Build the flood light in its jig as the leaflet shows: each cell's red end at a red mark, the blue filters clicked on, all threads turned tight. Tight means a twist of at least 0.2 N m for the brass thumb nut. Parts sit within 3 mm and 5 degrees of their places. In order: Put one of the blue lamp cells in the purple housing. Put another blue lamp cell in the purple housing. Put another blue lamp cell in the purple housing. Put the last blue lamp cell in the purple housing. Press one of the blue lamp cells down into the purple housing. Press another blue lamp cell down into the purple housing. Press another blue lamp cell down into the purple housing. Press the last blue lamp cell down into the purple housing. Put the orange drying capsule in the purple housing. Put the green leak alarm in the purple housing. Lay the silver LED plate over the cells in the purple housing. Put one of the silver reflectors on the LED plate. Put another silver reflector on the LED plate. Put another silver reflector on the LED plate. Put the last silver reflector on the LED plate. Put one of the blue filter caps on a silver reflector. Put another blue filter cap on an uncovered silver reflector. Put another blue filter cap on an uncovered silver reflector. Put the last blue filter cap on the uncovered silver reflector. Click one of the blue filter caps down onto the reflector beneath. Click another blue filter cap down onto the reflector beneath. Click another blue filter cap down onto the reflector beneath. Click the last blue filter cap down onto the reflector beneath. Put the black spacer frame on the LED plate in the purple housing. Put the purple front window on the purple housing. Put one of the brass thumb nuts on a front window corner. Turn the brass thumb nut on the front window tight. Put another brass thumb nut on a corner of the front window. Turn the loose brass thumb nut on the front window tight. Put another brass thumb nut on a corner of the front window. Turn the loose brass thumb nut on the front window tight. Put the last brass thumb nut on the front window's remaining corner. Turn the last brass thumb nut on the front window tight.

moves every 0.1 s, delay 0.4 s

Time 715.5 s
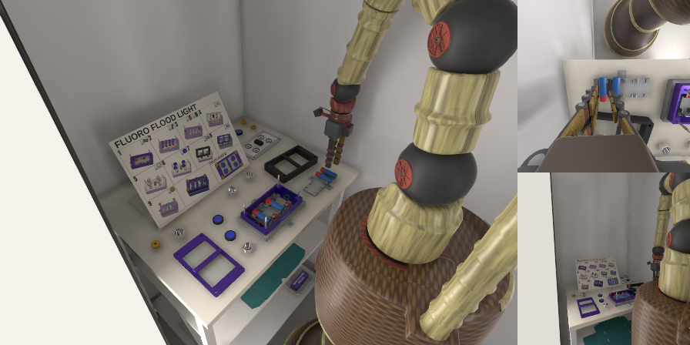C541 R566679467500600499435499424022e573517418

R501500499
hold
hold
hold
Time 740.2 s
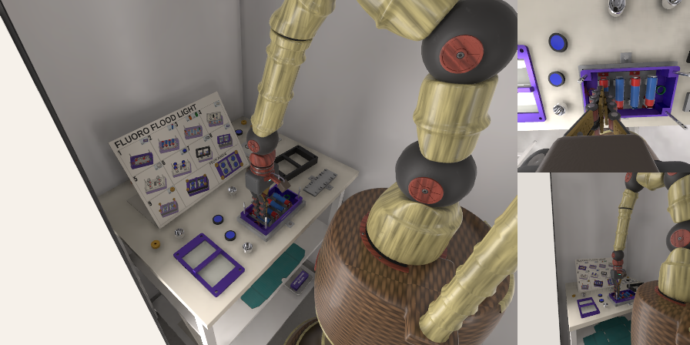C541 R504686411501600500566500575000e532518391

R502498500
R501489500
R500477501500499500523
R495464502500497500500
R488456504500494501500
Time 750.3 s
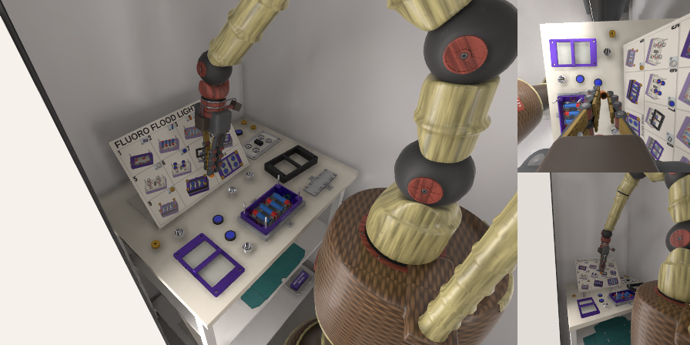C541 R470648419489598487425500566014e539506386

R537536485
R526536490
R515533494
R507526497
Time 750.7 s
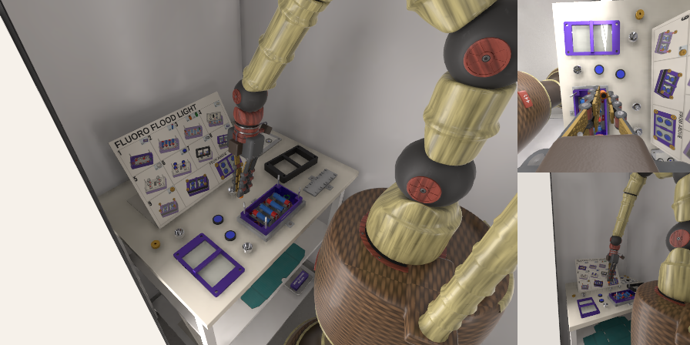C541 R491661411489598487425500566014e545506384

R503519499
R502512499
R502508500
R501504500
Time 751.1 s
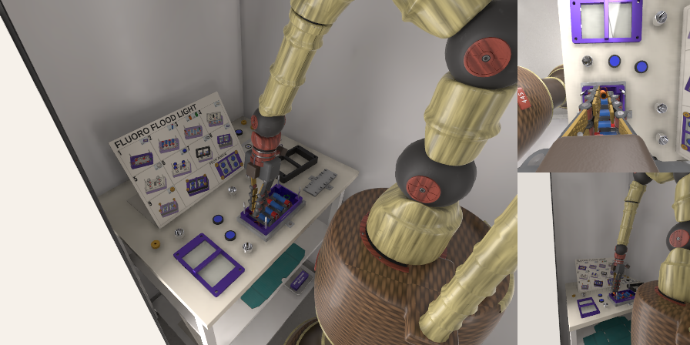C541 R500676407489598486425501566014e543513388

R501502499
hold
hold
hold
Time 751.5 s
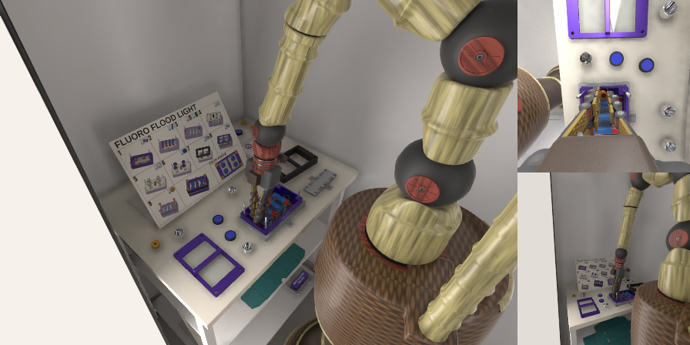C541 R500682407489598487425501566014e540518390

hold
hold
R501499501
hold
R500499500
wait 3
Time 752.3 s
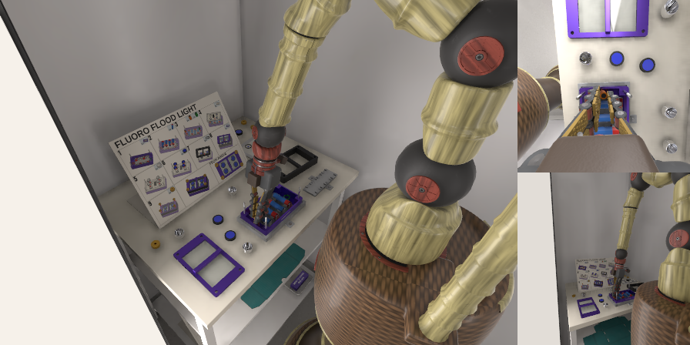C541 R500683407489598487425501566014e539518390

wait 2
R502500500
R502502500
R502503500
R501502500
R501502500
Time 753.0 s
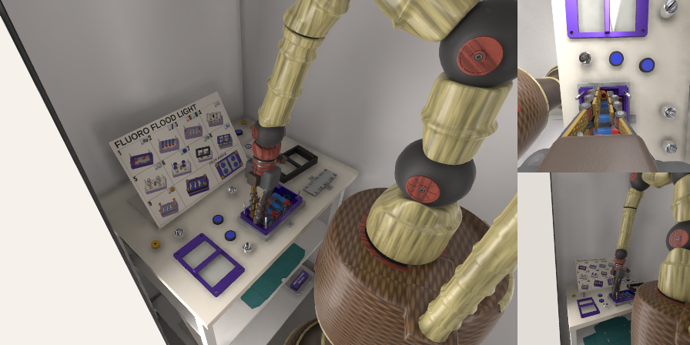C541 R500683407489598487425501566014e539519391

hold
R501500499
hold
hold
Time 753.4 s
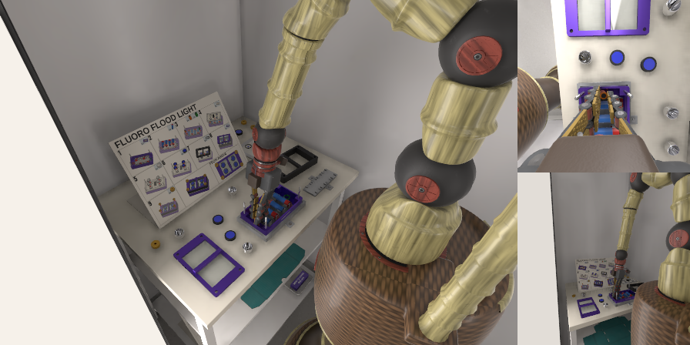C541 R500684407489598487425501566014e539520391

R501500500
R501500500500501500510
R501499500500500500509
hold
R501499500500500500500
hold
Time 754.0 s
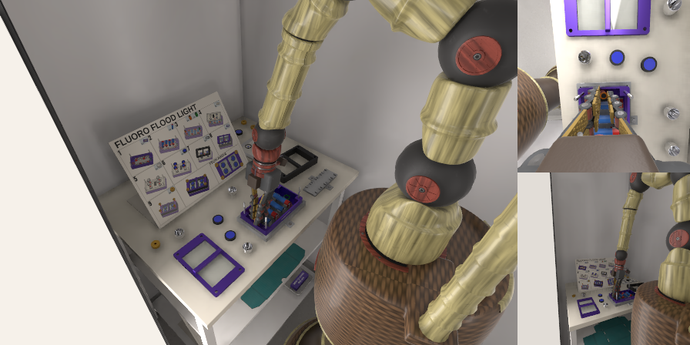C541 R500685407489599487425501566014e538520391

R502499499
hold
hold
hold
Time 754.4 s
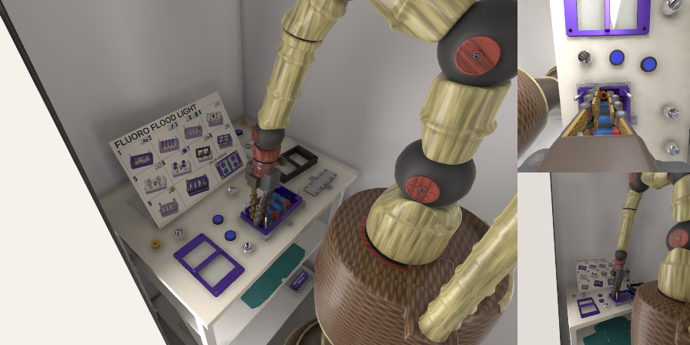C541 R500684407489599487425501566016e538520391

R500498501
R499498501
hold
hold
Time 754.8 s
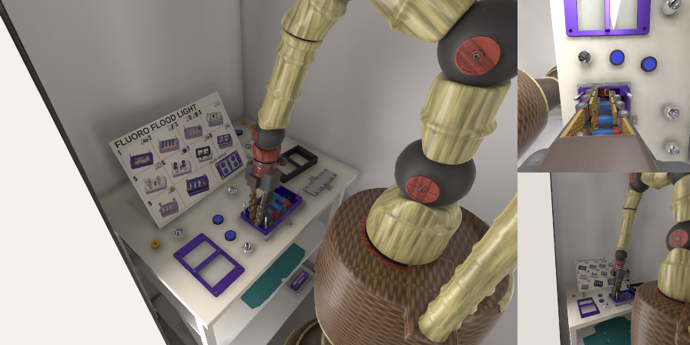C541 R500684407489599487425501566023e538520391

hold
R500498500498500500500
R500497501497500500500
R500497502494500501500
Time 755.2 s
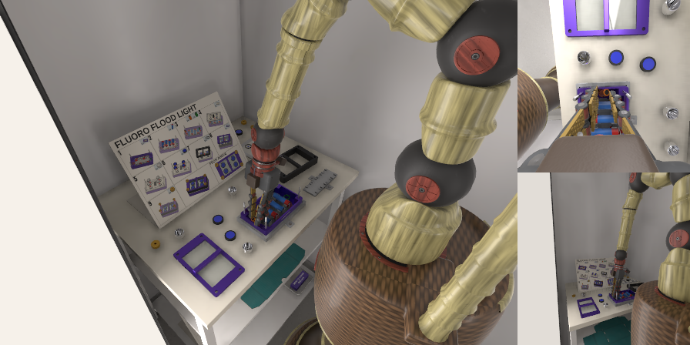C541 R500684407490599487425501566023e538520391

R500497502492500502500
R499498502490501502500
R499499501490501502500
R500499501490501502500
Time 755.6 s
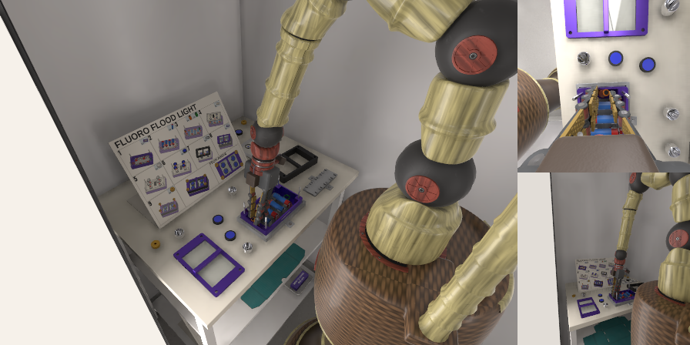C541 R499684408490598484425503566023e538520392

R500499501490501502500
R501499500492501501500
R501500499495501501500
R501499499497500501500
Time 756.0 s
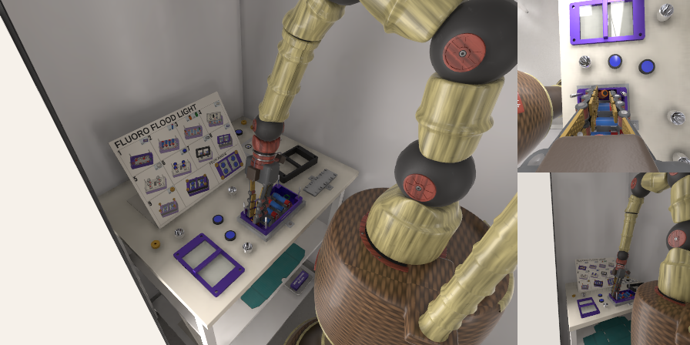C541 R499684408487595471426510566023e539523398

R501499499
hold
hold
R501499499
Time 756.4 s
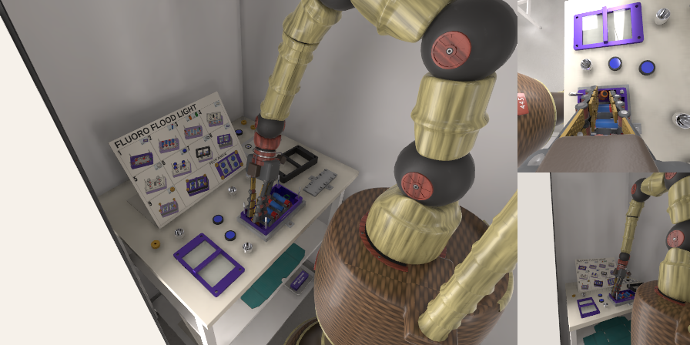C541 R498684409485590460426516566023e539527403

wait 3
R501500499
R500501499
R500502498
R501502498
hold
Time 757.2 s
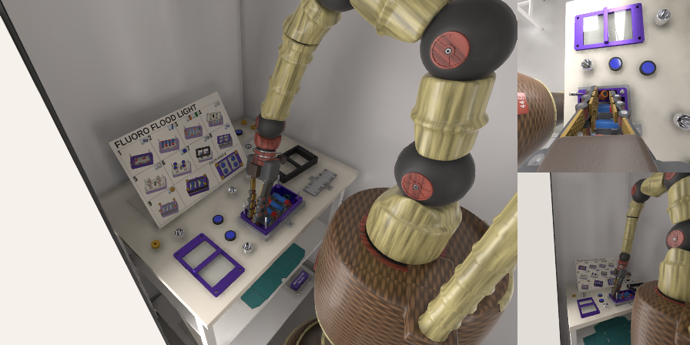C541 R499684409485590460426517565023e539527404

hold
Re495501505
hold
hold
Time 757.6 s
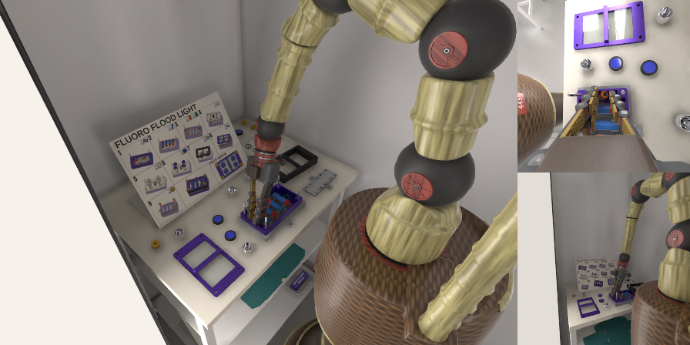C541 R499686408485590459426517565023e538528404

hold
R501499499
hold
hold
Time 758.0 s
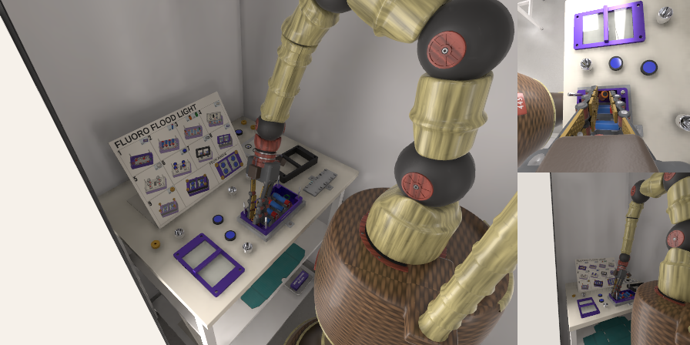C541 R499685409485590459426517565023e538528405

R500499499
hold
R501499499
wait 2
R502499498
R503498497501500500500
R503497497502500498500
R502496498504499497500
R502496498506499497500
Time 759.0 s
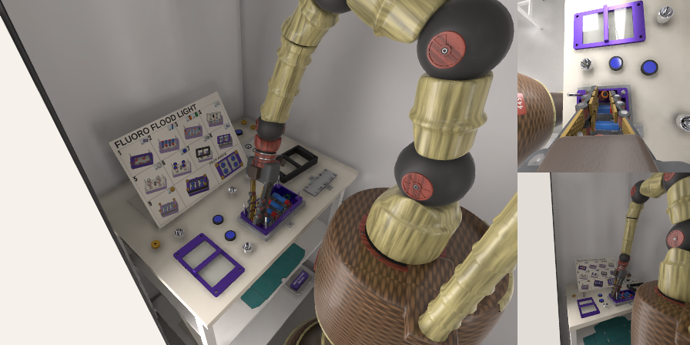C541 R499686408485590460426517565023e538528405

R502496498507499498500
R502496498509499498500
R502496498510499499500
R502497498510499500500
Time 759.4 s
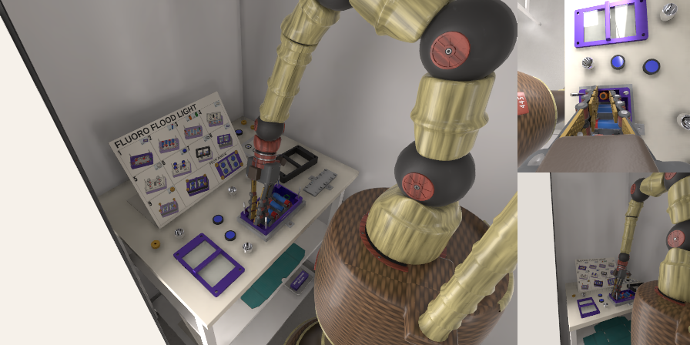C541 R499685408488592463426516565023e538527403

R502498498510500500500
R501498498509500500500
R501498499506500501500
hold
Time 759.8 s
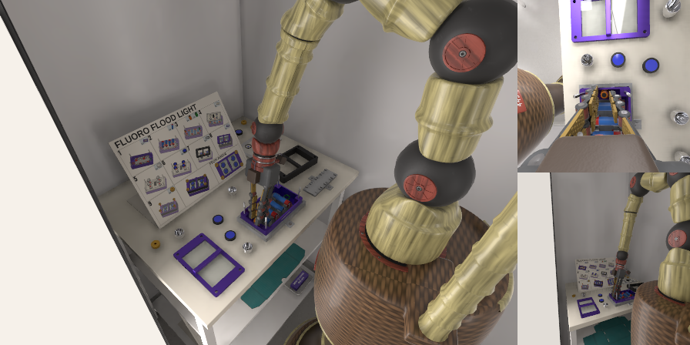C541 R500684407490596476425509566023e538522397

hold
hold
hold
R501488499
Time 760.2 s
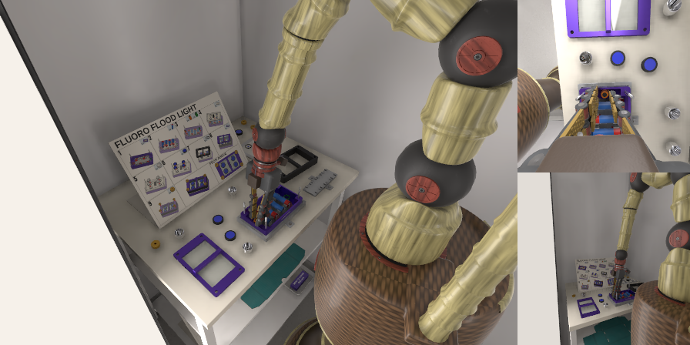C541 R500684407489598486425501566023e539520391

R501476500500501500500
R498463506501506500500
R494456515500513499500
R486456530500526500500
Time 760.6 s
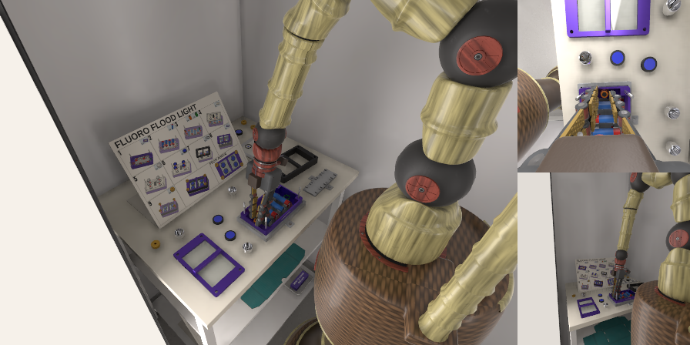C541 R500684407489598486425501566023e539520391

R481461544500538500500
R477465551499544500500
R476466553499546500500
R477467552500546499500
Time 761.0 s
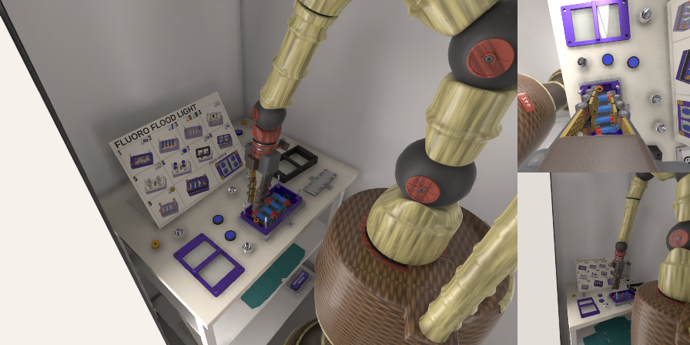C541 R498668411487599489435500576023e545510387

R478466551501547499500
R477466551501547500500
R477467551501547500500
R477468552501547501500
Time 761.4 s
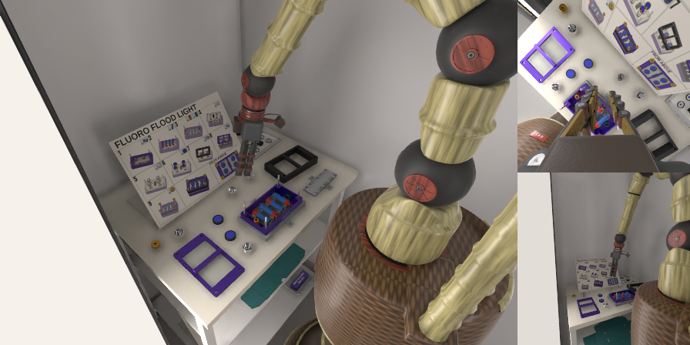C541 R488653433483599498494501600023e547504388

R477469552502548501500
R478469552502548502500
R478469551502548504500
R478469551503548506500
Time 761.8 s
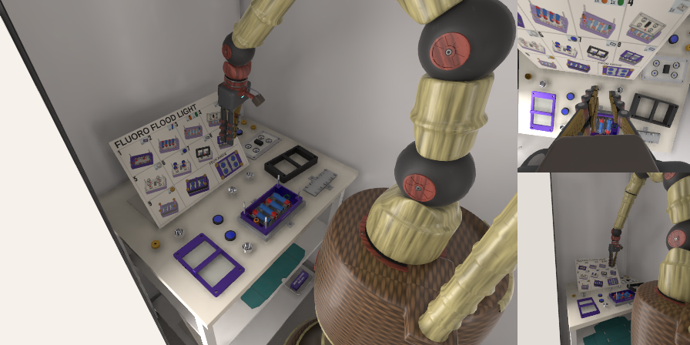C541 R478640455487599509559500581023e544503392

R478470551503548506500
R477472552502549506500
R476477552501548507500
R475488549500542506500
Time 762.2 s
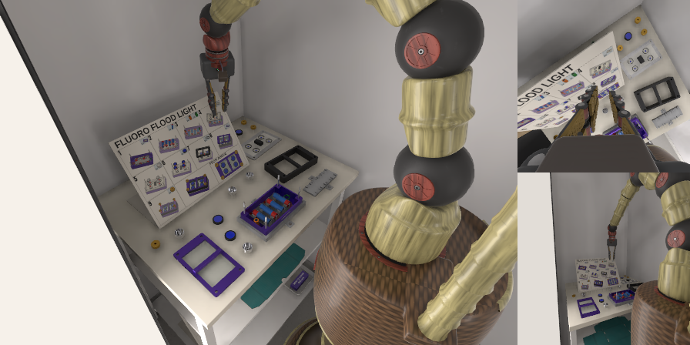C541 R467627478494598518597502523023e538507399

R474501544499534504500
R475523534500521503500
R478544523
R484557513
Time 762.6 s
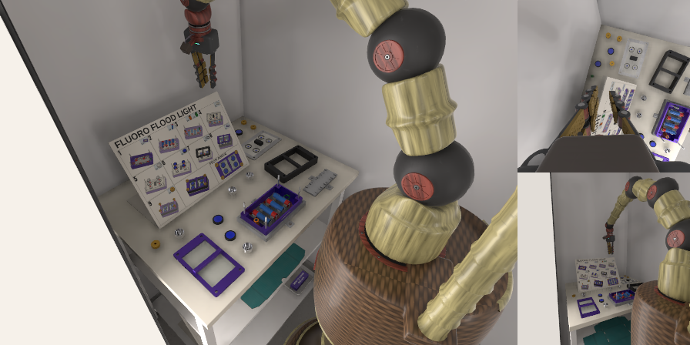C541 R457617500500598522589510455023e528517411

R489561507
R493564503
R495565502
R497563501
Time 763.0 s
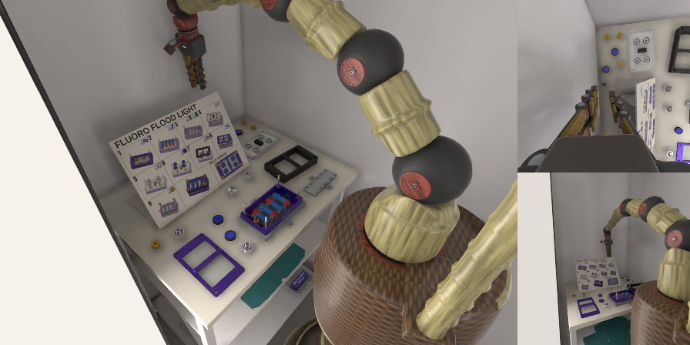C541 R446630515503598520574511433023e517537424

R498560499
R499552498
R499543498
R500531499
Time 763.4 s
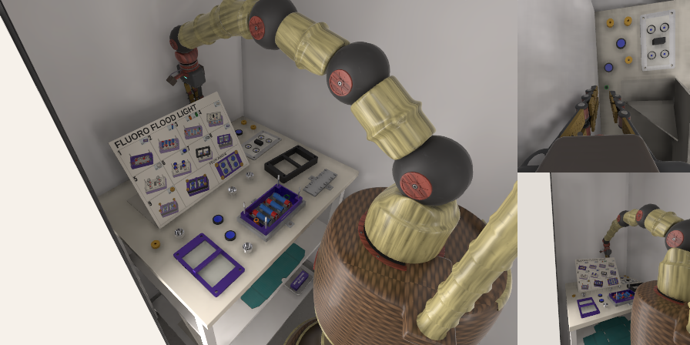C541 R443656518503598521574512434023e511553430

R500523498
R500513499
R500509498500500500500
R501504499
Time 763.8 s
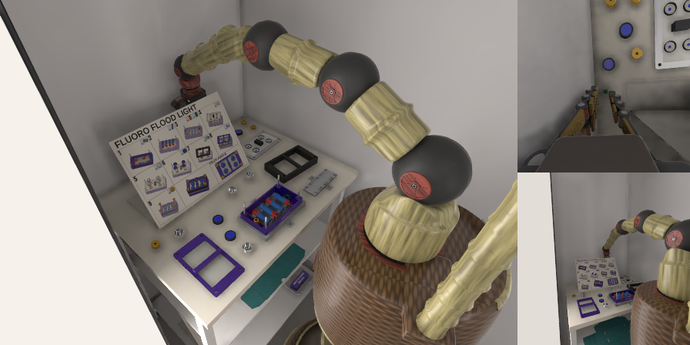C541 R442676518503598521574512434023e508566433

R501502498
hold
hold
hold
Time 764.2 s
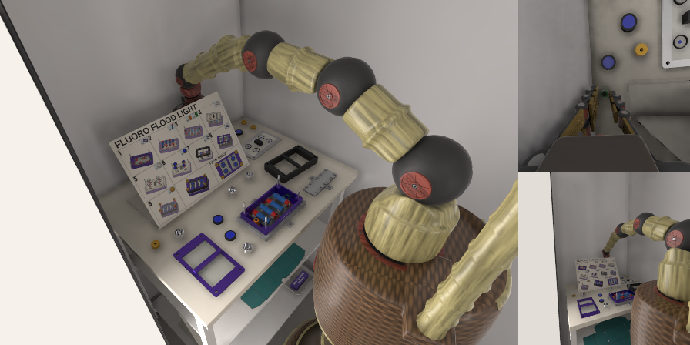C541 R442684518503598521574512434023e507572434

hold
hold
hold
R501497498
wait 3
R501498498
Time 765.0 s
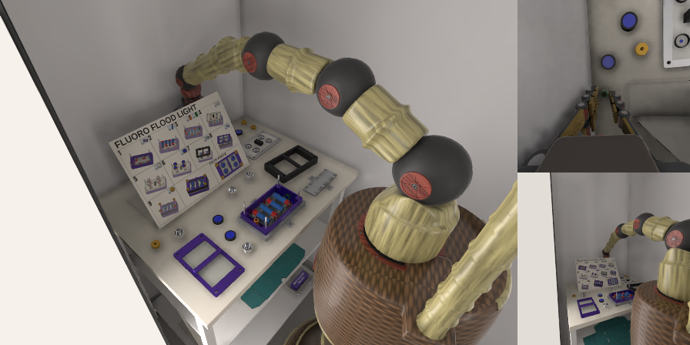C541 R442685518503598521574512434023e507573434

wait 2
R501502498
R502507498
R502508498
R501505499
hold
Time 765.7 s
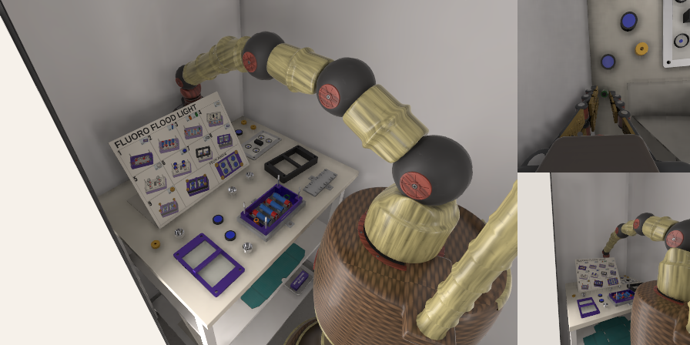C541 R442685518503598521574512434023e507573434

R501499498500500500488
R501499498
hold
hold
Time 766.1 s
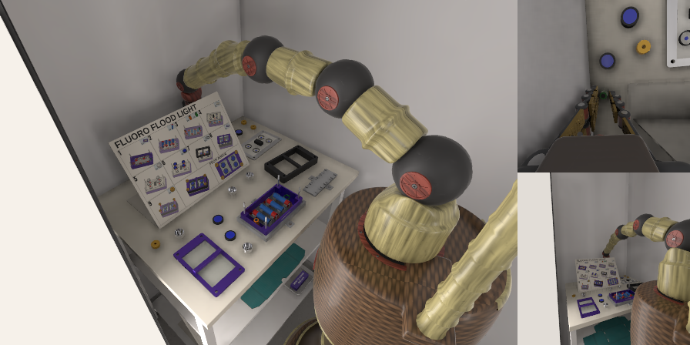C541 R442688518503598521574512434023e506575435

hold
hold
R502487497
R502475497500500500495
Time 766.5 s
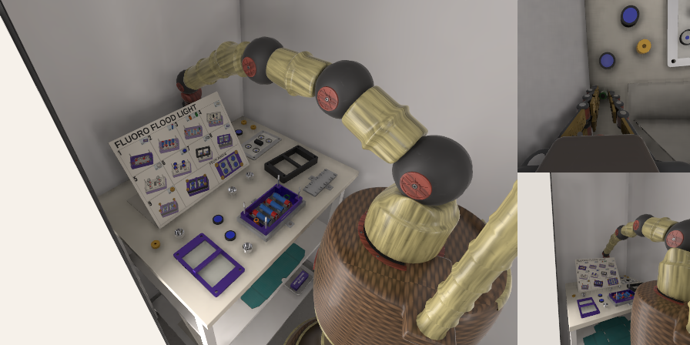C541 R442689518503598521574512434017e506576435

R503459497
R505451495500500500500
R503441496
R503436497
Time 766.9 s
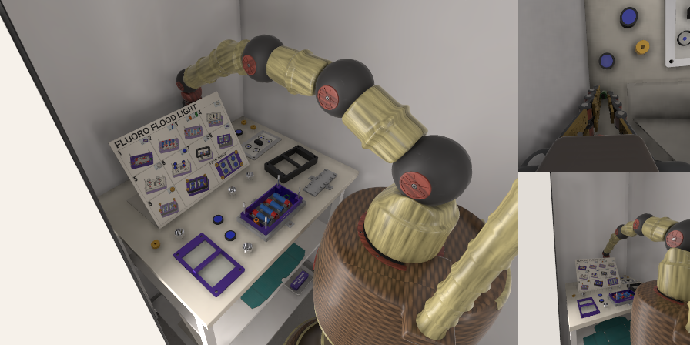C541 R442686518503598521574512434014e506574434

R503434496
R505434495
R507434493
R509434491
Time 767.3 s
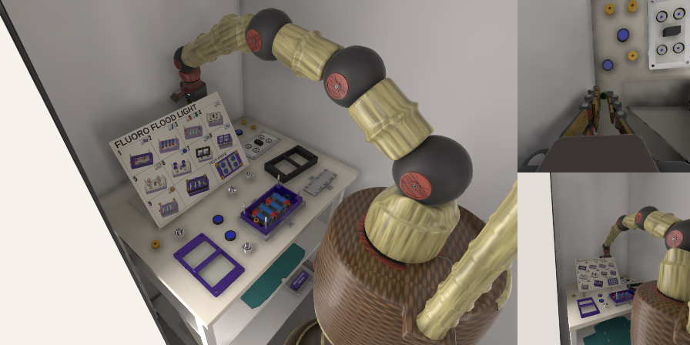C541 R443669517502598521574512434014e509560431

R513436487
R518441482
R528454473
R537471464
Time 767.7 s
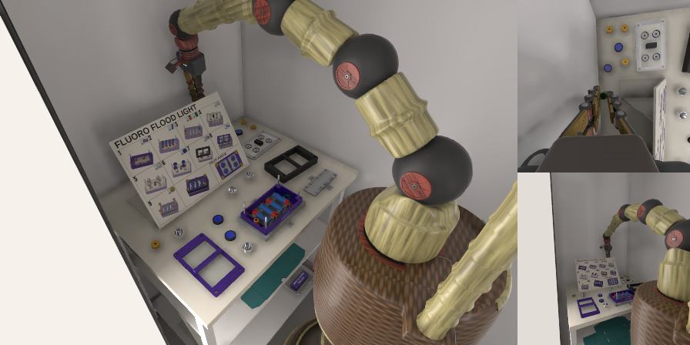C541 R445638515502598521574512434014e514544427

R542494459
R542512457
R541525457
R539527458
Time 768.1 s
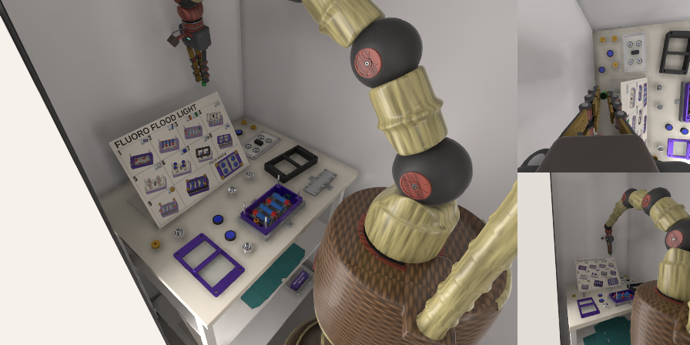C541 R455617506502598521574513434014e522526418

R539528458
R540528458
R540528458
R540529459
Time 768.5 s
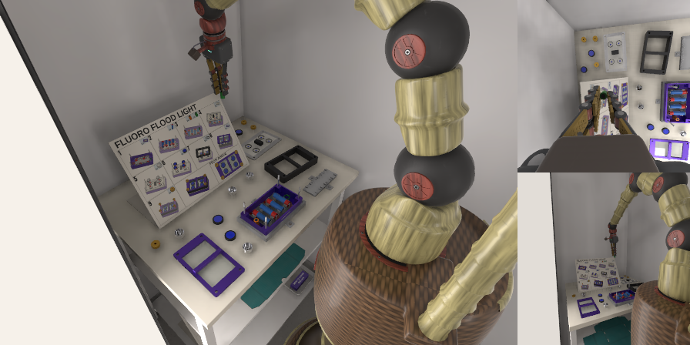C541 R470621491502598521574513434014e535512406

R539530459
R539531459
R539531459
R539531460
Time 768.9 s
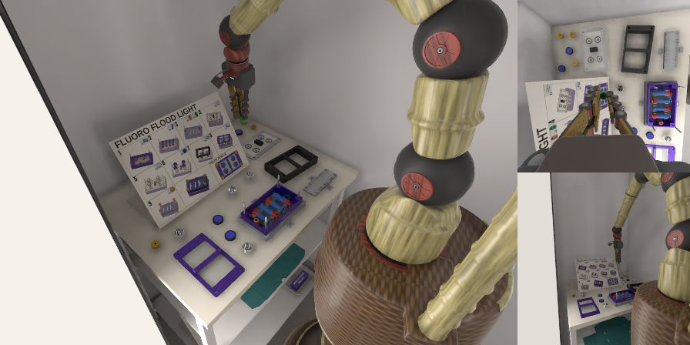C541 R490636472502598521574513434014e544505396

R538531460
R537532461
R534535465e499509501
R529537470e495514507
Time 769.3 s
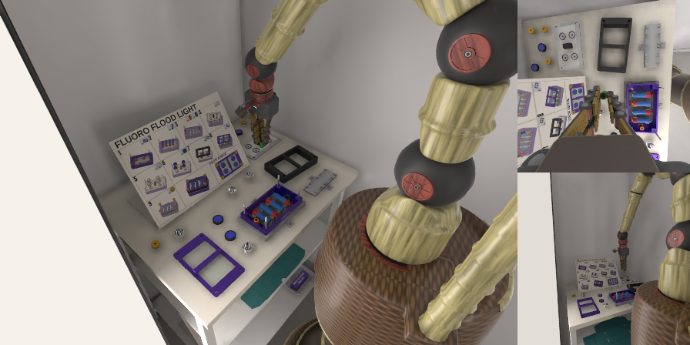C541 R506650455502598521574512434014e550503390

R520537479
R512535488
R505526495
R503520497
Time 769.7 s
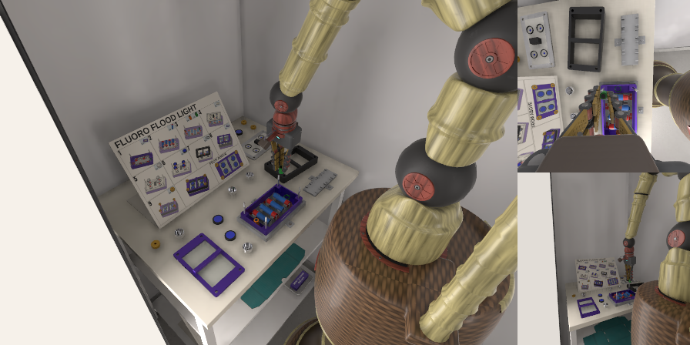C541 R521665439503598521574512434014e553505387

R501512499
R501508499
R500503500
R501502499
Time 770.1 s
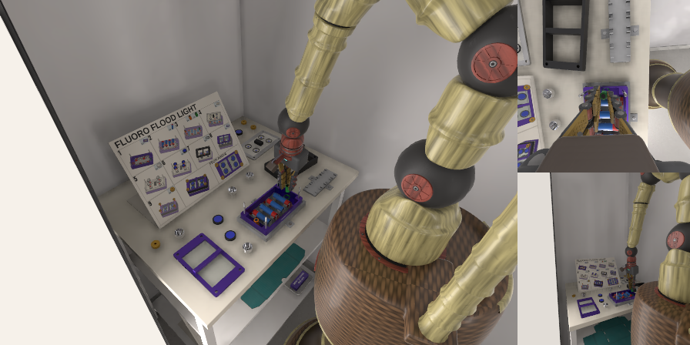C541 R526678435503598521574511434014e551514390

hold
hold
hold
hold
